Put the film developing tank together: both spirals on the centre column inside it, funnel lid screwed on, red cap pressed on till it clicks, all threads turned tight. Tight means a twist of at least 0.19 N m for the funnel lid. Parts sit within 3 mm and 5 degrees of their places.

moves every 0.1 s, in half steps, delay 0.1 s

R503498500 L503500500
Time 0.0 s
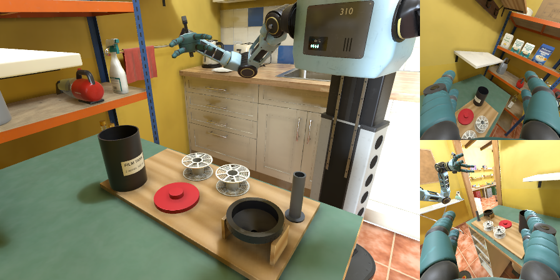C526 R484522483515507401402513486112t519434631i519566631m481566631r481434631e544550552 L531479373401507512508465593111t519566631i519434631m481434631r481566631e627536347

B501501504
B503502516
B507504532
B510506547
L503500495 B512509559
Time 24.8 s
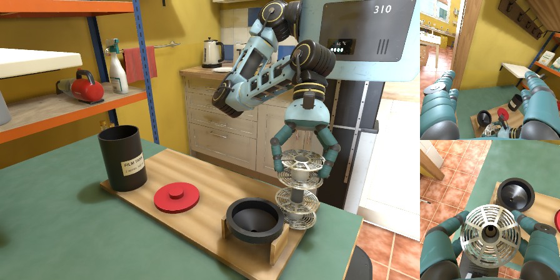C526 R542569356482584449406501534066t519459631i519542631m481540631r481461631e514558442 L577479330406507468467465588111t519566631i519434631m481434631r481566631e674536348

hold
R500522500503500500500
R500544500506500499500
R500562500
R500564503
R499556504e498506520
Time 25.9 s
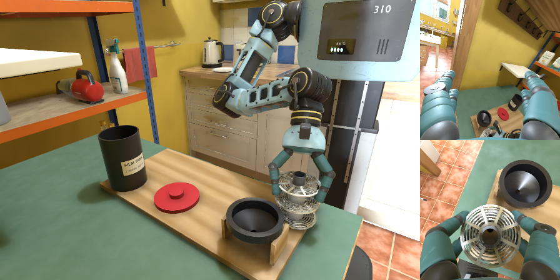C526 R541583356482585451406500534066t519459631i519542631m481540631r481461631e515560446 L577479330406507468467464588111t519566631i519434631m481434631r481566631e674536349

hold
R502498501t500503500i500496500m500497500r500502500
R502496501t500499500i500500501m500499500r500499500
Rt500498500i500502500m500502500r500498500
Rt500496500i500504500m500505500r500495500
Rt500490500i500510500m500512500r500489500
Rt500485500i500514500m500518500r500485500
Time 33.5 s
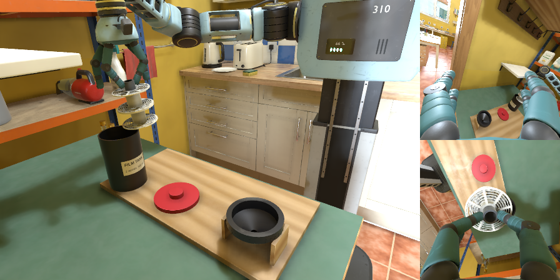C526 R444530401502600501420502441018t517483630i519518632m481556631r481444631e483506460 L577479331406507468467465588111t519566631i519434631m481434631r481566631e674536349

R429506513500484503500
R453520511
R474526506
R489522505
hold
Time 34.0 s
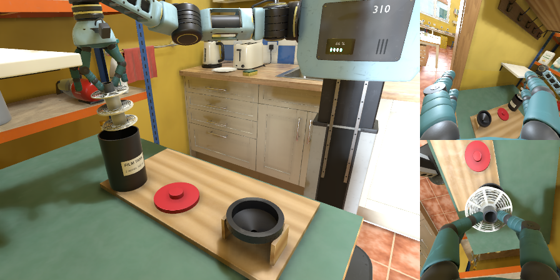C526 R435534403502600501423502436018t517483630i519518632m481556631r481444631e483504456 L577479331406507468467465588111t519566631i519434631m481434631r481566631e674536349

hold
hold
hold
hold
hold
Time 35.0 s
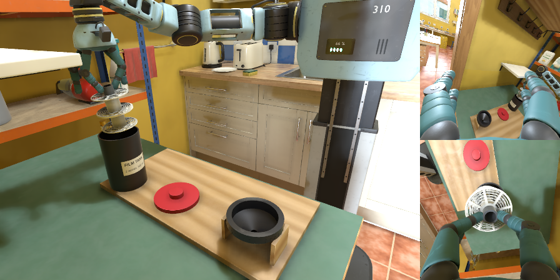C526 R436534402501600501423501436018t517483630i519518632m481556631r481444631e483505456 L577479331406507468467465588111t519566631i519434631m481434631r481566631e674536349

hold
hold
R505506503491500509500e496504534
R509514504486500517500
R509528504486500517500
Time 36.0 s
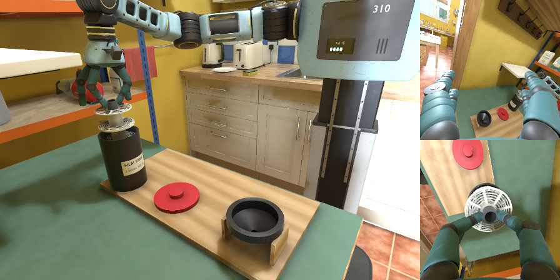C526 R436547402493600494424491436018t517483629i519518632m481556631r481444631e483510467 L577479330406507468467465588111t519566631i519434631m481434631r481566631e674536349

R504596505
R505590503
R503578502
R502566501
R502552501
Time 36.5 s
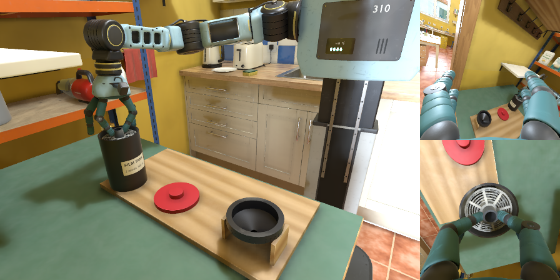C526 R436565403493600494423491436018t517483629i519518632m481556631r481444631e484515469 L577479331406507468467465588111t519566631i519434631m481434631r481566631e674536349

R503538502
R503522502
hold
hold
R504500501
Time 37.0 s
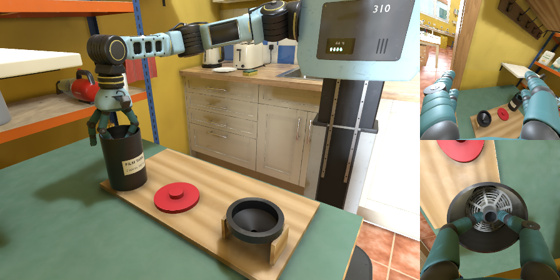C526 R436570403493600494423491436018t517483629i519518632m481556631r481444631e484516469 L577479331406507468467465588111t519566631i519434631m481434631r481566631e674536349

hold
hold
R503498502499500502500t500496500i500502500
Rt500494500i500506500
Rt500491500i500508500
Rt500492500i500510500
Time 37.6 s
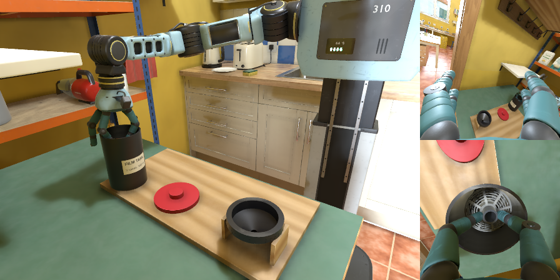C526 R436570403493600494424490436022t517481629i519519632m481556631r481444631e484516470 L577479331406507468467465588111t519566631i519434631m481434631r481566631e674536349

Ri500511500
Rt500495501i500513501
hold
hold
hold
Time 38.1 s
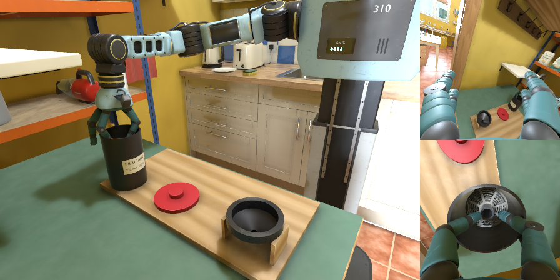C526 R437569403493600494423491436028t517479629i519523631m481556631r481444631e484516470 L577479331406507468467465588111t519566631i519434631m481434631r481566631e674536349

R502490501
R502474501
R502452501
R502436501t500506500i500491500
R503430502t500507500i500490500
R503434502t501504500i500492499
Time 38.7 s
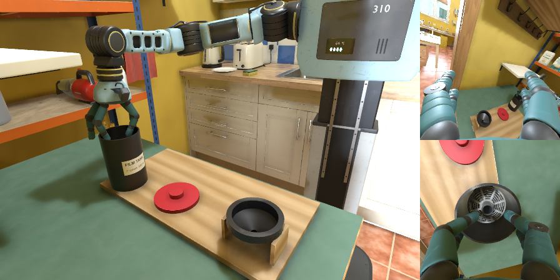C526 R436563403493600494424490436033t517478630i519527632m481556631r481444631e483514470 L577479331406507468467465588111t519566631i519434631m481434631r481566631e674536349

R502454501t501498501
R502474501i500500499
hold
Ri500501500
Rt500493500i500508500m500490500r500510500
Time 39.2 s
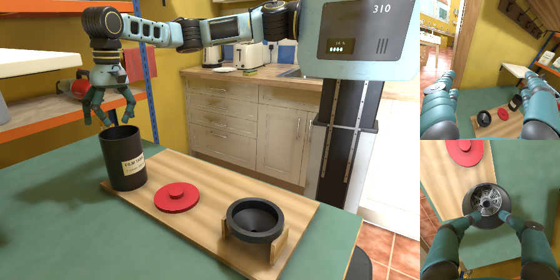C526 R436556403492600494424490436027t518478631i519522631m481556631r481444631e483513469 L577479331406507468467465588111t519566631i519434631m481434631r481566631e674536349

R521504488500496500500t500474500i500526500m500492500r500508500
R544510470500490500500t500464500i500537500m500505499r500495499
R573518449503484500500t500467501i500535500m500516500r500484500
R595522433504480498500t500480500i500525499
R607526422504478498500t500489499
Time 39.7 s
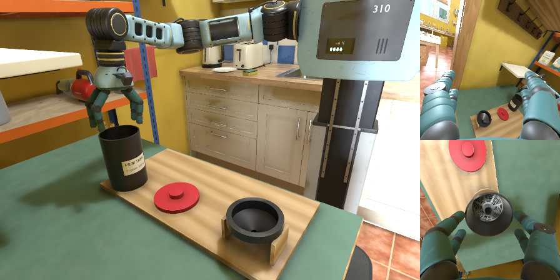C526 R443558398493600494427491432099t518442632i519557632m481560632r481440632e483514467 L577479331406507468467465588111t519566631i519434631m481434631r481566631e674536349

R615526418502476497500m500503499
R618528414502476497500
R620528414502474497500
R620530414502474497500e513518430
R620530414502474497500
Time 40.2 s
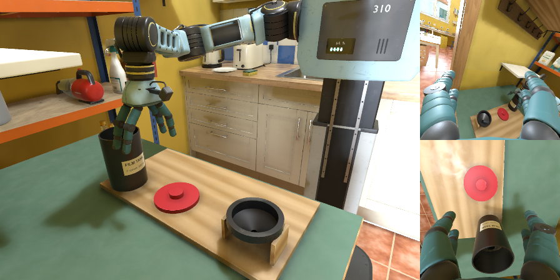C526 R465563381495600496439494421112t518435631i519566631m481566631r481434631e485519456 L577479331406507468467465588111t519566631i519434631m481434631r481566631e674536349

R620528414502474497500
R620528414502474497500
R620528414502474497500
R619528416502474497500
R616528416502476497500
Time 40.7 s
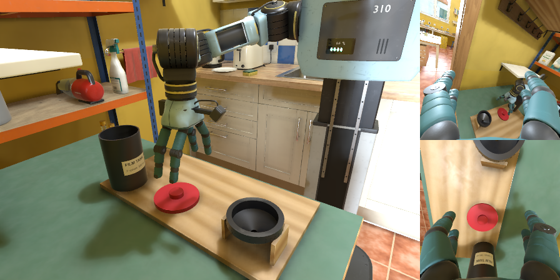C526 R491570361498600498456497410112t518435631i519566631m481566631r481434631e491523439 L577479330406507468467465588111t519566631i519434631m481434631r481566631e674536349

R614528417502476497500
R606528424501480498500
R599528430501482498500
R582530443500484500500
R567534454500484500500
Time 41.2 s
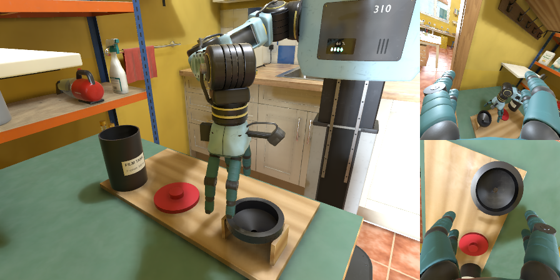C526 R510575347500600500468500405112t518435631i519566631m481566631r481434631e502526422 L577479330406507468467464588111t519566631i519434631m481434631r481566631e674536349

R544528470500488500500
R526518484
hold
hold
hold
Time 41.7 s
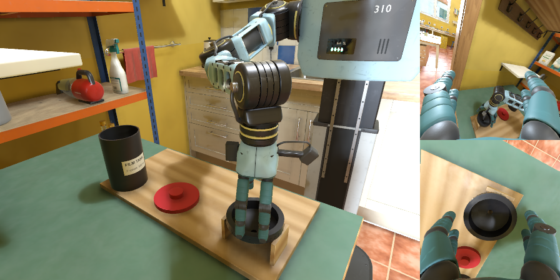C526 R517580342500600501474500404112t518435631i519566631m481566631r481434631e507527418 L577479330406507468467464588111t519566631i519434631m481434631r481566631e674536349

hold
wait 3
R497498505
hold
hold
hold
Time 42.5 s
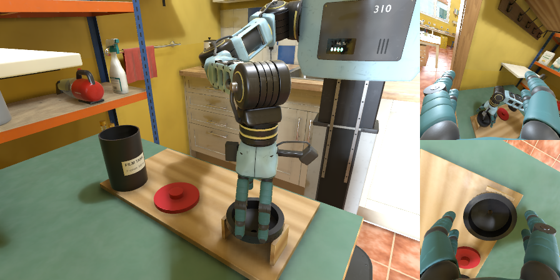C526 R517580342500600500474500404112t518435631i519566631m481566631r481434631e507527418 L577479330406507468467464588111t519566631i519434631m481434631r481566631e674536349

R500500503
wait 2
R500512503
R500524503
R500530503e504504498
R500528503
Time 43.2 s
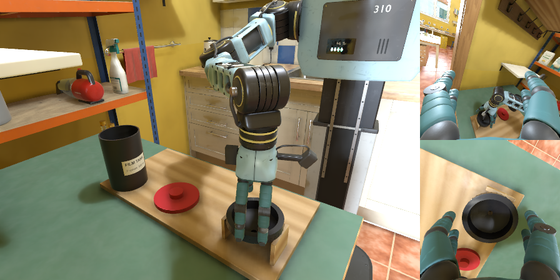C526 R517583342500600500474500404112t518435631i519566631m481566631r481434631e507528418 L577479330406507468467464588111t519566631i519434631m481434631r481566631e674536349

R499520502
hold
R500504503
hold
hold
hold
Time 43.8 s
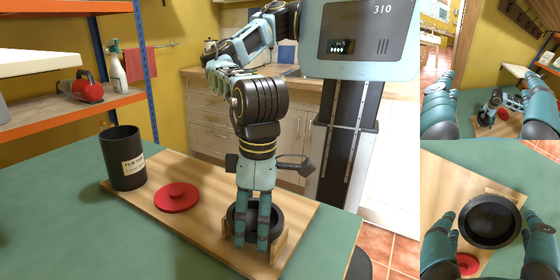C526 R517585342500600500474500404112t518435631i519566631m481566631r481434631e507528418 L577479330406507468467464588111t519566631i519434631m481434631r481566631e674536349

Rt500512500i500488500m500488500r500512500
Rm500487500
Rt500511500i500489500m500488500
Ri500490499m500489500r500509499
Rt500504501i500494502m500493502r500504501
Rt500514502i500480503m500480503r500519503
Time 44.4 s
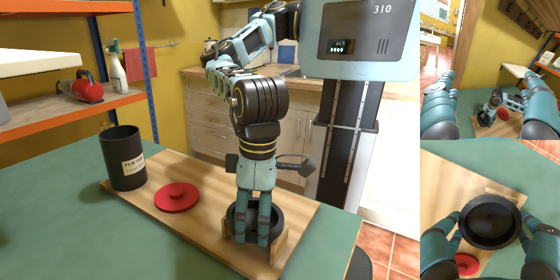C526 R517586342500600500474500404096t518444631i519556631m481556631r481443631e507528418 L577479330406507468467464588111t519566631i519434631m481434631r481566631e674536349

Rt500524501i500467501m500466501r500533502
Rt500526501i500463500m500463500r500537501
R499486504498496499500m500463499r500536500
R499466504498492499500
R491442509500486500500
R480420518500480500500
